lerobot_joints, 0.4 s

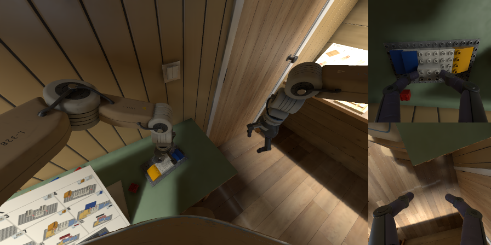R joints 104 41 -115 99 -73 7 139, 399 -318 152, 0 0 -100, 99 15 0, 66, tips 0 -42 146, 0 41 146. L joints 87 -2 -114 85 -70 -8 127, 376 94 53, 11 9 -99, -64 77 0, 41, tips 0 28 146, 0 -29 146. Torso joints 556. Base. Head 0 48. Camera 98 -2 624, 67 0 -75, 0 -100 0
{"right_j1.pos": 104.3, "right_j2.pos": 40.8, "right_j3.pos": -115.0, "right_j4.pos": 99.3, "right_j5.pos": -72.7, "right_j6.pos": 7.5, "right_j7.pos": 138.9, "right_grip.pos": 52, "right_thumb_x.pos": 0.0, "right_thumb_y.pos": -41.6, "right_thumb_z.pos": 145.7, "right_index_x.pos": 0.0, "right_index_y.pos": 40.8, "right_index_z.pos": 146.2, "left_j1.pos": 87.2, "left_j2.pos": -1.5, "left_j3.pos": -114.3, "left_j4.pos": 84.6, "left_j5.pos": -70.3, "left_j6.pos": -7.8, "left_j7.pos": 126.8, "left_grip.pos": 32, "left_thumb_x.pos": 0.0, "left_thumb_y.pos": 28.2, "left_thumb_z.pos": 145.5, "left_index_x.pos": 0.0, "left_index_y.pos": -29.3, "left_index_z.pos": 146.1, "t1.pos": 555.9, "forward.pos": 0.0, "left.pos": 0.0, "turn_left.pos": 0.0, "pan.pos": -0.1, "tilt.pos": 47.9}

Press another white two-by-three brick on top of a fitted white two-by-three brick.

{"right_j1.pos": 104.3, "right_j2.pos": 40.6, "right_j3.pos": -115.1, "right_j4.pos": 98.8, "right_j5.pos": -72.7, "right_j6.pos": 7.7, "right_j7.pos": 138.6, "right_grip.pos": 52, "right_thumb_x.pos": 0.0, "right_thumb_y.pos": -41.8, "right_thumb_z.pos": 145.7, "right_index_x.pos": 0.0, "right_index_y.pos": 41.2, "right_index_z.pos": 146.2, "left_j1.pos": 85.6, "left_j2.pos": -2.4, "left_j3.pos": -115.4, "left_j4.pos": 81.5, "left_j5.pos": -69.2, "left_j6.pos": -7.9, "left_j7.pos": 125.1, "left_grip.pos": 20, "left_thumb_x.pos": 0.0, "left_thumb_y.pos": 2.6, "left_thumb_z.pos": 136.7, "left_index_x.pos": 0.0, "left_index_y.pos": 7.6, "left_index_z.pos": 131.2, "t1.pos": 555.6, "forward.pos": 0.0, "left.pos": 0.0, "turn_left.pos": 0.0, "pan.pos": -0.1, "tilt.pos": 48.1}
